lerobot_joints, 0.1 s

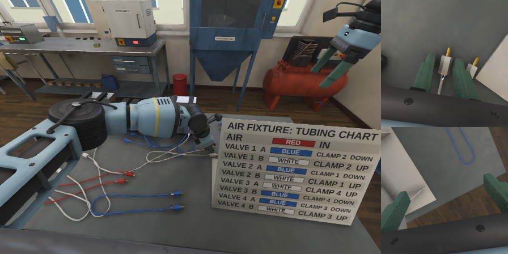R joints 132 35 -93 45 105 -104 -60, 621 -363 1190, 6 17 -98, 95 -31 0, 110. L joints 106 10 -104 75 91 -52 -3, 559 -49 875, 14 -35 -93, -93 -37 0, 27. Torso joints 451. Base. Head 5 44. Camera 169 7 1370, 72 6 -69, 9 -100 0
{"right_j1.pos": 132.5, "right_j2.pos": 35.1, "right_j3.pos": -93.0, "right_j4.pos": 44.5, "right_j5.pos": 105.0, "right_j6.pos": -103.8, "right_j7.pos": -59.7, "right_grip.pos": 100, "left_j1.pos": 106.2, "left_j2.pos": 9.9, "left_j3.pos": -104.3, "left_j4.pos": 74.7, "left_j5.pos": 90.6, "left_j6.pos": -52.0, "left_j7.pos": -3.3, "left_grip.pos": 25, "t1.pos": 451.4, "forward.pos": 0.0, "left.pos": 0.0, "turn_left.pos": 0.0, "pan.pos": 5.0, "tilt.pos": 44.0}

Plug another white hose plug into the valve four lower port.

{"right_j1.pos": 132.4, "right_j2.pos": 34.9, "right_j3.pos": -93.0, "right_j4.pos": 44.2, "right_j5.pos": 105.0, "right_j6.pos": -103.8, "right_j7.pos": -59.8, "right_grip.pos": 100, "left_j1.pos": 105.9, "left_j2.pos": 9.8, "left_j3.pos": -104.3, "left_j4.pos": 74.4, "left_j5.pos": 90.4, "left_j6.pos": -51.8, "left_j7.pos": -3.4, "left_grip.pos": 25, "t1.pos": 451.4, "forward.pos": -0.2, "left.pos": 0.0, "turn_left.pos": 0.0, "pan.pos": 5.1, "tilt.pos": 43.9}
